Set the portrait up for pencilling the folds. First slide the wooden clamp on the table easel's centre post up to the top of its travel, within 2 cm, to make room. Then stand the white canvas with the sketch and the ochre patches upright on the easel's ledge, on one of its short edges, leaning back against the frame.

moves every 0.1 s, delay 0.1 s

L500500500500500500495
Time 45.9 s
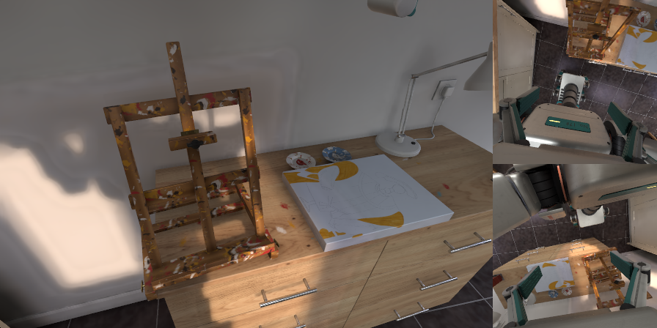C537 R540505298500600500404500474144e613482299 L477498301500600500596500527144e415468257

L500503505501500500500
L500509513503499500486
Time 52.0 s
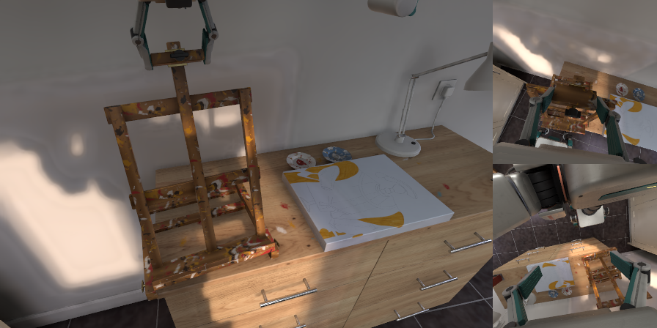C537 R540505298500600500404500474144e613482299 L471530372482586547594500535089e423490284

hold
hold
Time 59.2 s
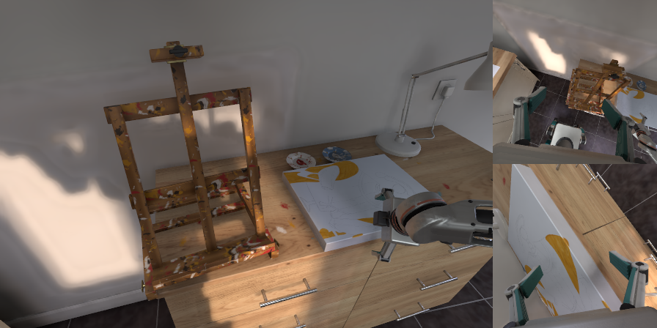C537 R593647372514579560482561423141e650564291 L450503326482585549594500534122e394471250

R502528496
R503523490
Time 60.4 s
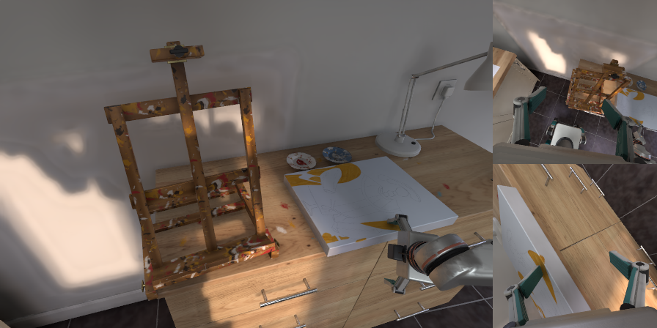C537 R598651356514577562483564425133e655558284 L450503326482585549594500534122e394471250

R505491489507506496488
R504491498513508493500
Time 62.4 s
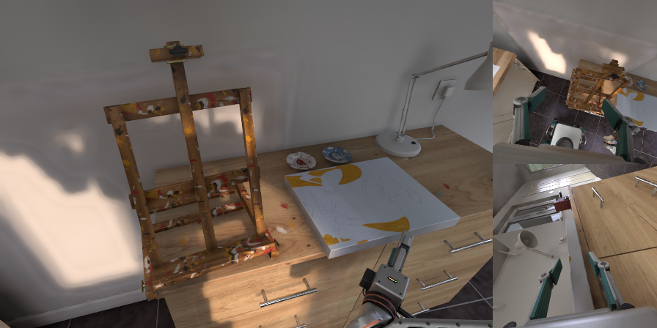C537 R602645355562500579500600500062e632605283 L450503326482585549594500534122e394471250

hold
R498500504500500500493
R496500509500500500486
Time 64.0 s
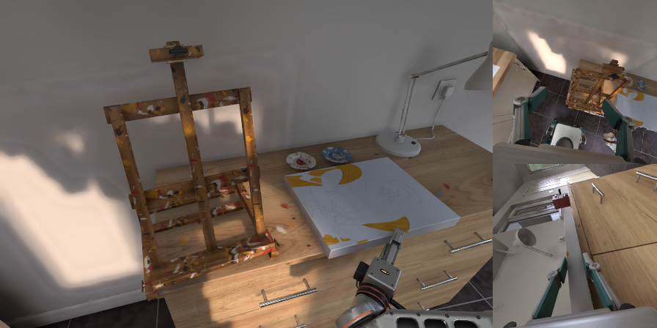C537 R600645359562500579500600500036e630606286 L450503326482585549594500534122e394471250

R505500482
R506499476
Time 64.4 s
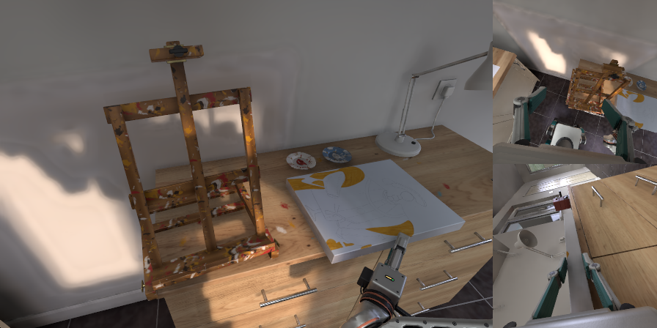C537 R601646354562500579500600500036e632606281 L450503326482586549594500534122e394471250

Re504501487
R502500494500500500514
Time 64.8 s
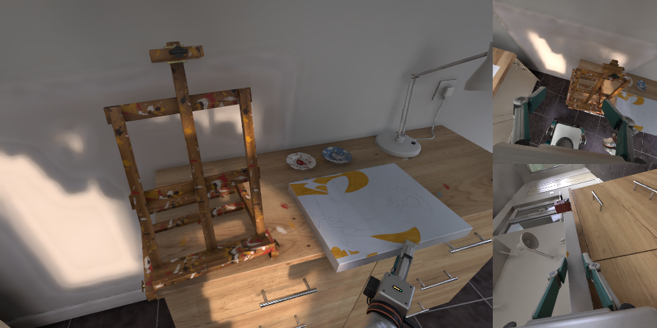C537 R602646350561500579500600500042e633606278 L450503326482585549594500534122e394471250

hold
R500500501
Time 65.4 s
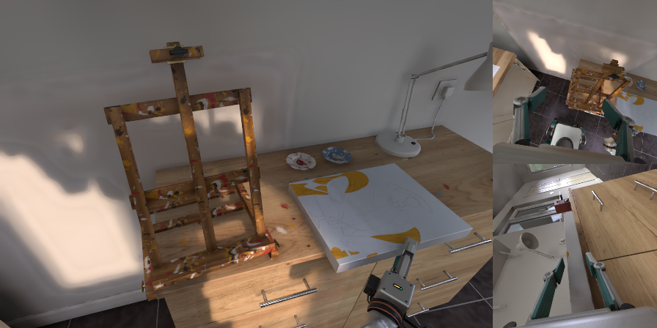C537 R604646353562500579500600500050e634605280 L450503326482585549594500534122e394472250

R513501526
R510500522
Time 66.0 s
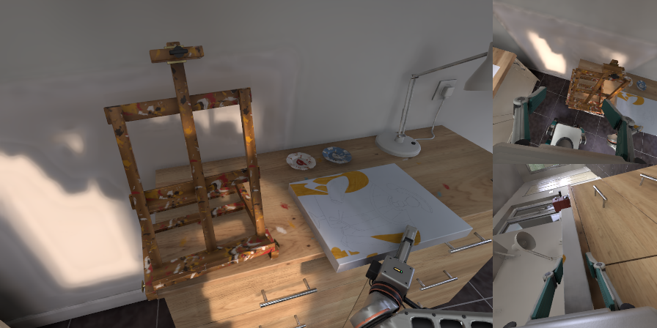C537 R608646361562500579500600500050e634602284 L450503326482585549594500534122e394472250

hold
R499500500500500500460
R500500500500500500460
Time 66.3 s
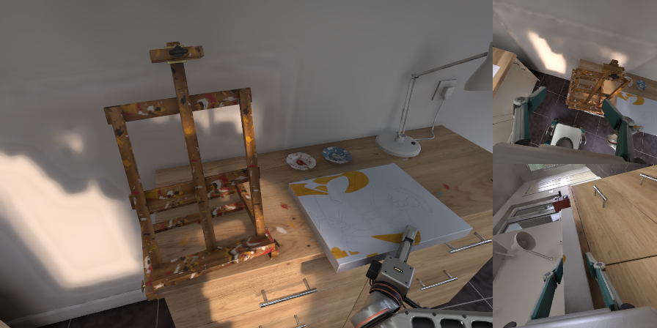C537 R608646361562500579500600500050e634602284 L450503326482585549594500534122e394472250

R500500500500500500460
R500500500500500500460
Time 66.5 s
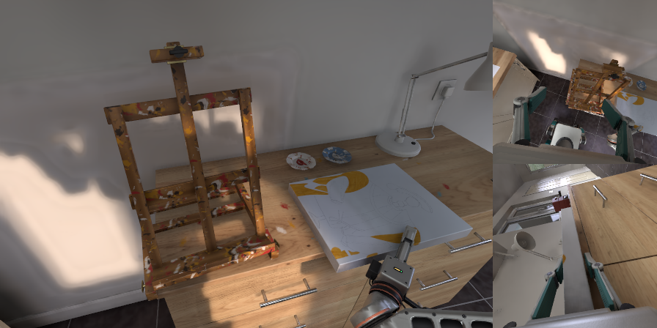C537 R608646361562500579500600500036e634602284 L450503326482585549594500534122e394472250

R500500500500500500490
R500500500500500500490
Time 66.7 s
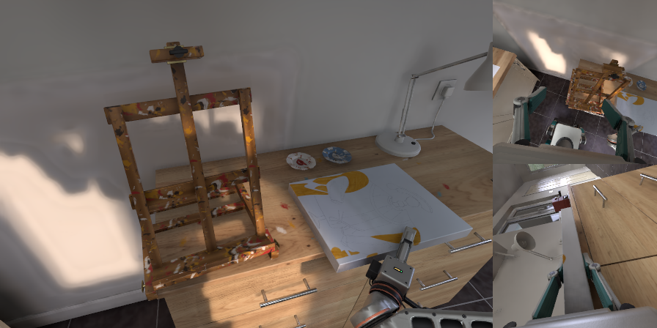C537 R608646361562500579500600500036e634602284 L450503326482585549594500534122e394472250

R500500500500500500490
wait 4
R500490500
R500479500e508490502
R501463498502499499500e514483501
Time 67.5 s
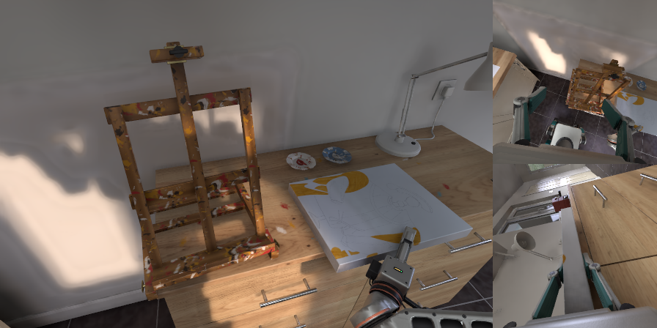C537 R608645361562501579500600499036e635601284 L450503326482586549594500534122e394472250

R502451497507497498500e517478499
R504444492512494496500e520475495
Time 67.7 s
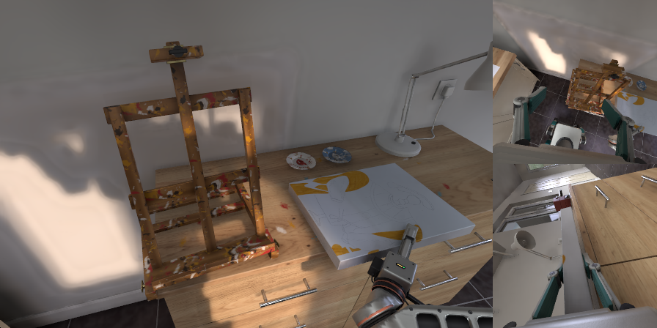C537 R608639360561501579501600498036e638597284 L450503326482586549594500534122e394471250

R506443488517490494500e522471493
R507445485520488492500e522470492
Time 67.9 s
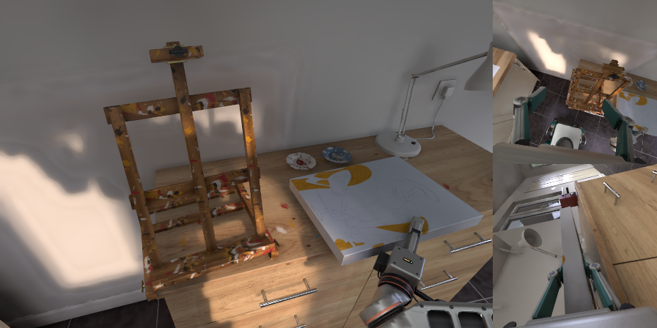C537 R608630359558495582503600503036e642592283 L450503326482586549594500534122e394472250

R507446483521488491500e520470492
R507447483521488491500
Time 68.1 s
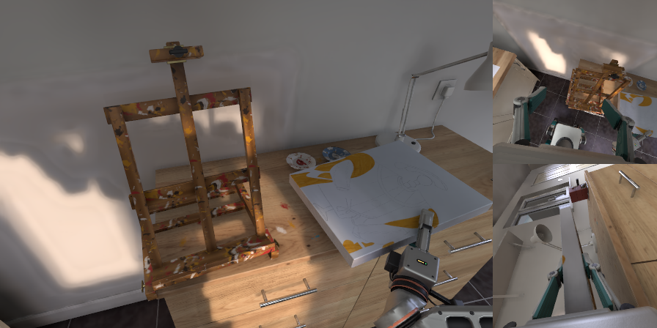C537 R610621357551484585508599515036e646586282 L450503326482586549594500534122e394471250

R506448483521487491500
R504449484521487491500
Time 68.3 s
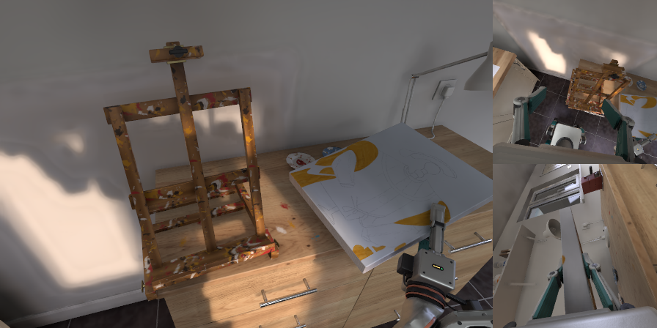C537 R610615354545475586511597523036e648583281 L450503326482586549594500534122e394471250

R500451485520487491500
R496453487520487491500
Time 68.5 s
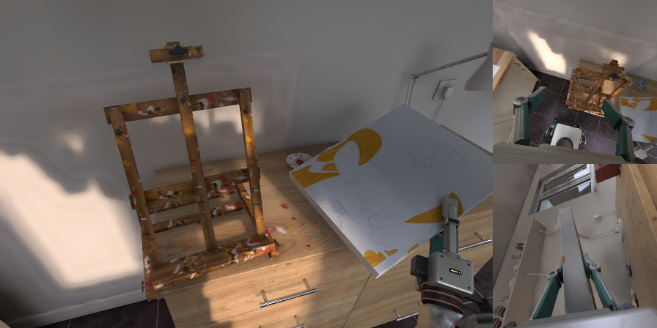C537 R611605351534460585514592537036e652575280 L450503326482585549594500534122e394472250

R492456488519486491500
R487459490519486490500
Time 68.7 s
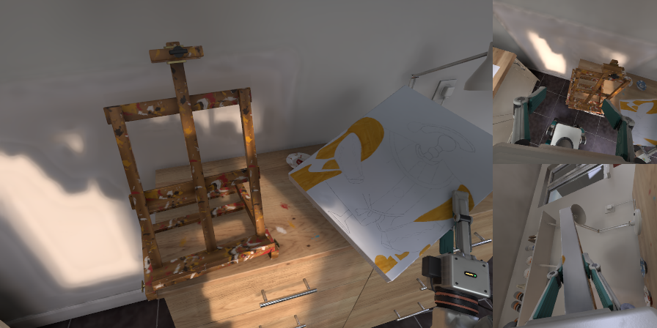C537 R611597349525449583516586548036e653571279 L450503326482585549594500534122e394472250

R483462492519486490500
R479464494519486490500
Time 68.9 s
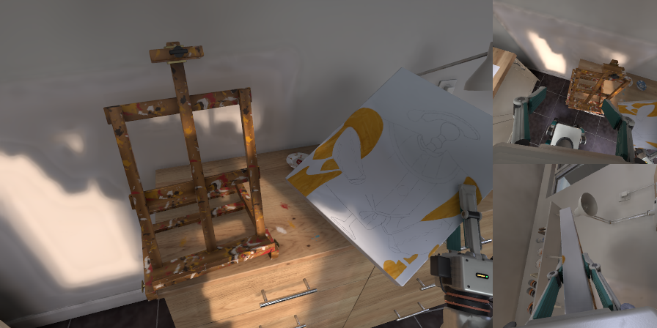C537 R608591347514440579517580558036e654568279 L450503326482585549594500534122e394472250

R475467496518486490500
R470469497518486489500
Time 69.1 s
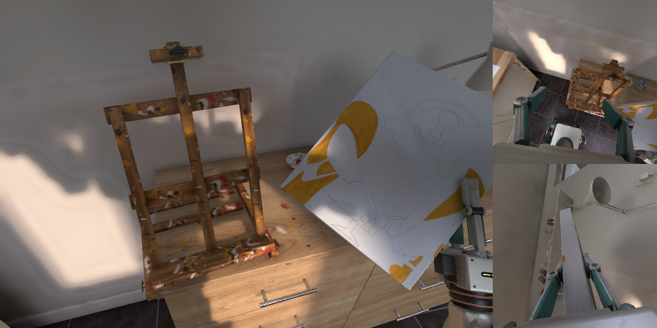C537 R605585346504432573517572567036e654566280 L450503326482585549594500534122e394471250

R467471498517486489500
R465472499517486489500
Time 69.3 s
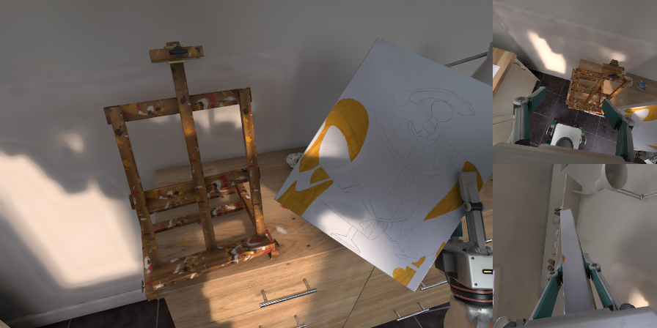C537 R600581346492425566516564575036e654565281 L450503326482585549594500534122e394471250

R463473500517486490500
R463474501517486490500
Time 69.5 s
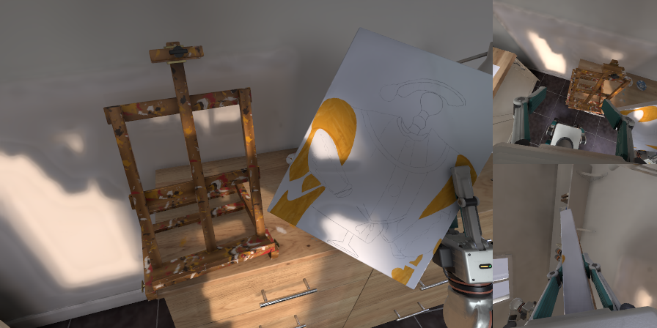C537 R594576346481421557514556582036e654564282 L450503326482585549594500534122e394471250

R463474501517486490500
R463474501516486490500
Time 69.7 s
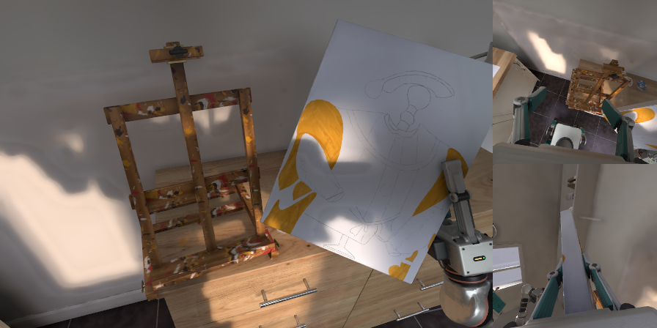C537 R588572346470417547510547588036e654564283 L450503326482585549594500534122e394471250

R462475500516486490500
R460477501515486492500e493504515
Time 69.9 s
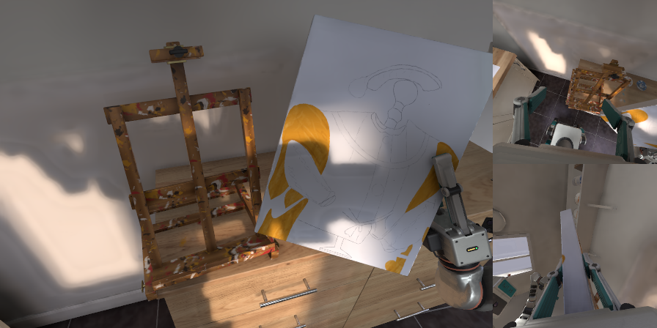C537 R584570346462416539507540591036e654563284 L450503326482585549594500534122e394471250

R458480502513487493500e490508519
R454483504511487494500
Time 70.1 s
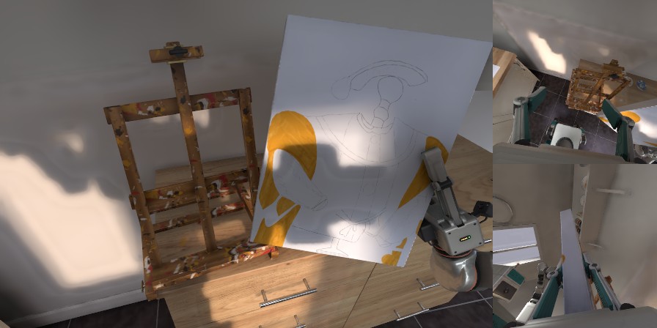C537 R578566346453416528501531595036e653563285 L450503326482585549594500534122e394471250

R451486505510487495500
R447490506508488497500
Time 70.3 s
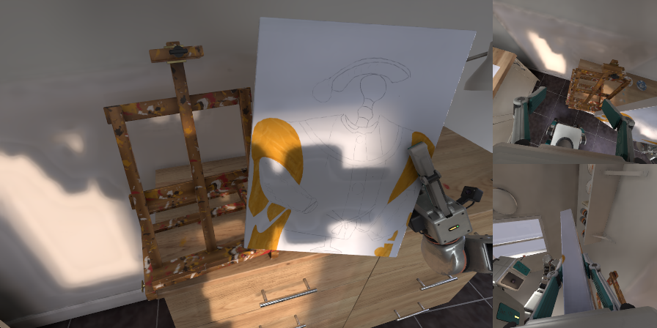C537 R569563346446418516494523597036e650565290 L450503326482585549594500534122e394471250

R443493508506488499500
R439497510503489500500
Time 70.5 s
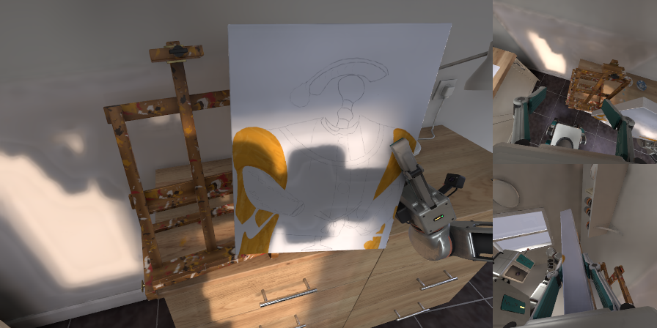C537 R560562347442419507487518597036e647569295 L450503326482585549594500534122e394471250

R436500511501489501500
R433503512500489501500
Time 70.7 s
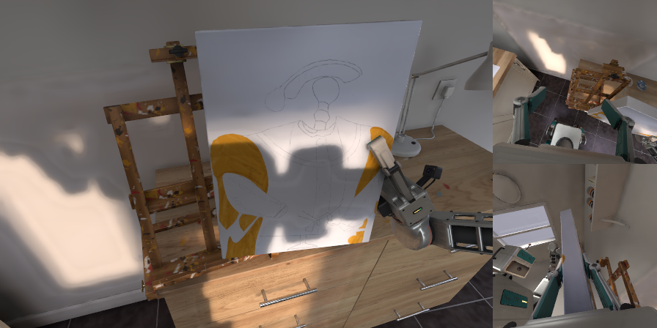C537 R553561348440420503482516597036e645571297 L450503326482585549594500534122e394471250

R431506512499489502500e452531540
R430507513498489503500e447530540
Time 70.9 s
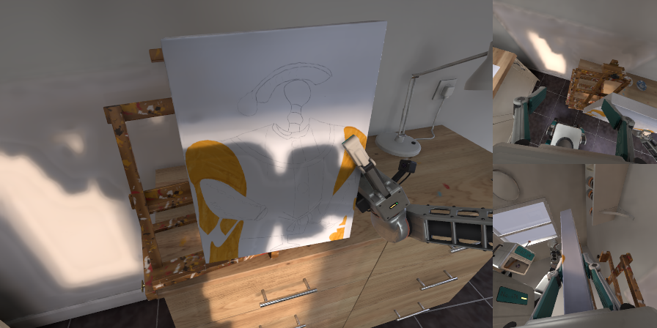C537 R540563350439421497475515596036e635578306 L450503326482585549594500534122e394471250

R431507513497489503500e445527537
R440505511497491502500e450523530
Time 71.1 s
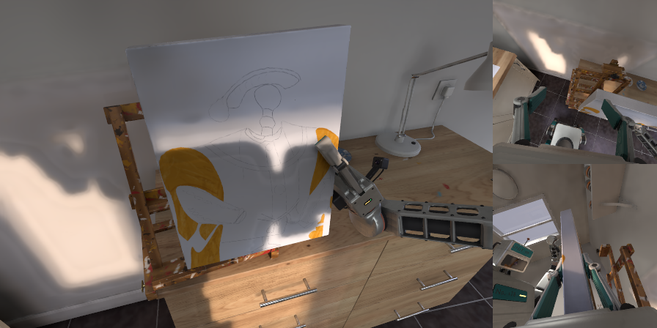C537 R529565353440420493469515594036e627582313 L450503326482585549594500534122e394471250

R454503508497493502500e460517522
R471501505e474511513
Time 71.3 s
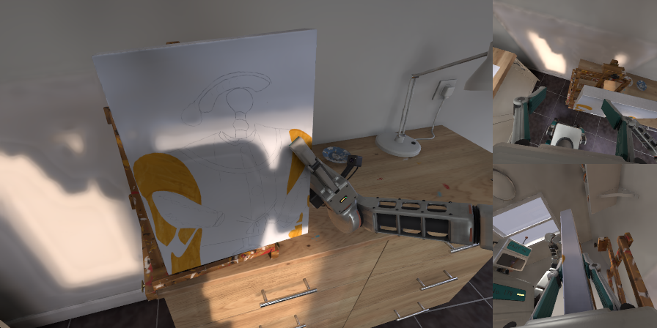C537 R521566354440420491465516592036e623584315 L450503326482585549594500534122e394471250

R484499503
R493498502
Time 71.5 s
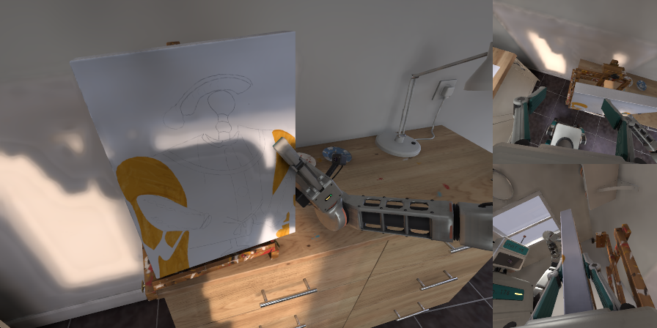C537 R515566355440421489462517591036e618586318 L450503326482585549594500534122e394471250

hold
R499498500499500503500
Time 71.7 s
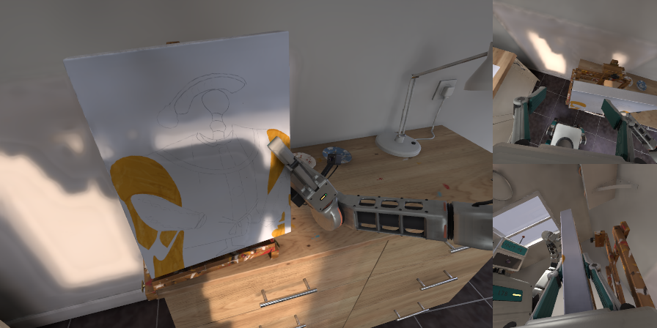C537 R513566355440420490462517591036e617586318 L450503326482585549594500534122e394471250

R499498500499500504500
hold
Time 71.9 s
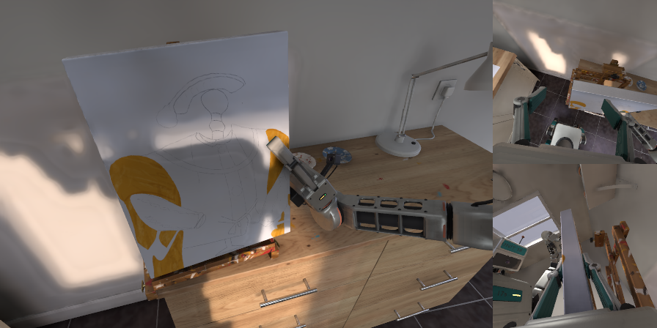C537 R513566355440420490462517591036e617586318 L450503326482585549594500534122e394471250

hold
R500498500498500503500
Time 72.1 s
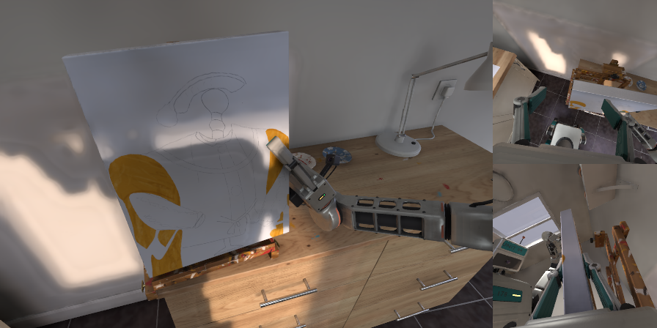C537 R513566355441420490462517591036e616587319 L450503326482585549594500534122e394471250

hold
hold
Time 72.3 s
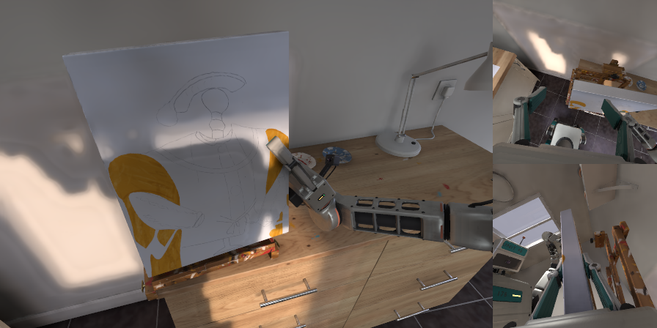C537 R513566356442419490462517591036e616587318 L450503326482585549594500534122e394471250

hold
R499502503
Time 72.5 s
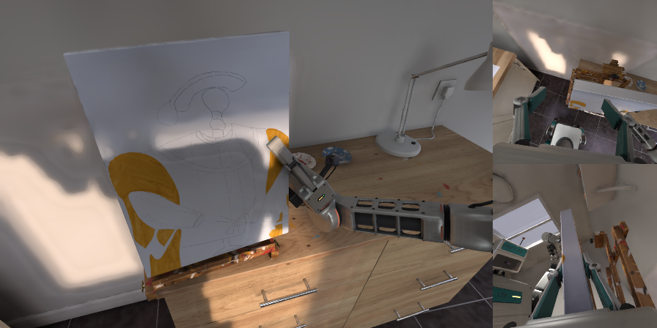C537 R513566356442419491462517591036e616587318 L450503326482585549594500534122e394471250

R497506507498500503500
R495513513497500503500
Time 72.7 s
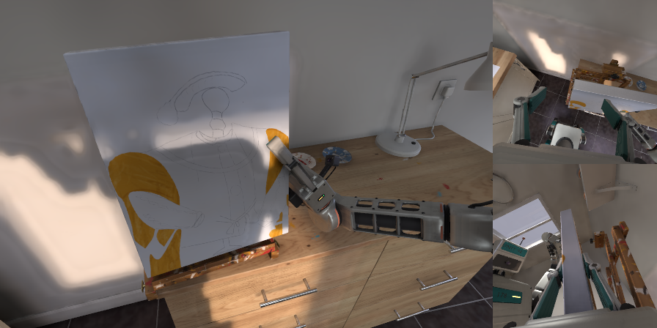C537 R513567356442419491461517591036e615588319 L450503326482585549594500534122e394471250

R493518516496500503500
R494520514496500503500
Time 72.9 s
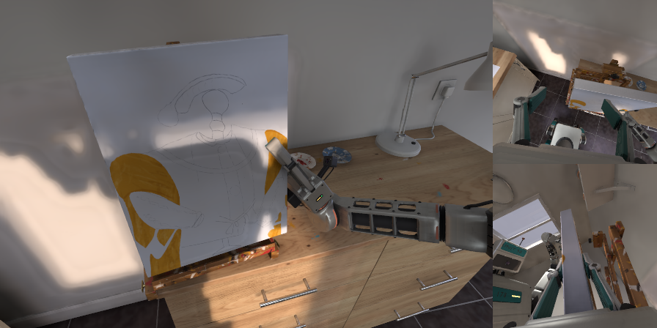C537 R512569358442419491461518590036e612590319 L450503326482585549594500534122e394471250

R496520510495501502500
R497518507494501501500
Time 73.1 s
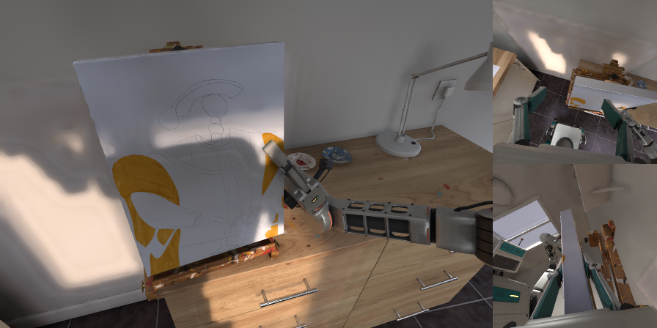C537 R511573361443418493461519590036e610592319 L450503326482585549594500534122e394471250

R497515507493500500500
R497510508493500500500
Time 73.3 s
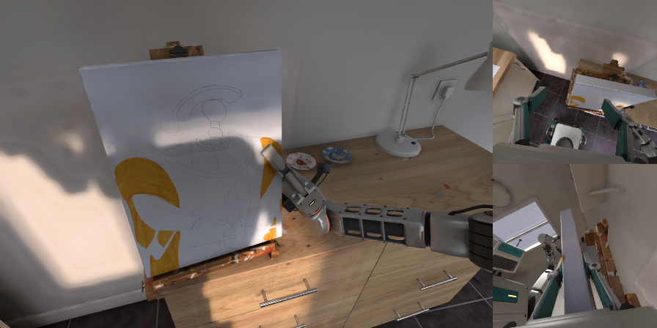C537 R511576362442419496462522590036e609593319 L450503326482585549594500534122e394471250

R497506508494500501500
hold
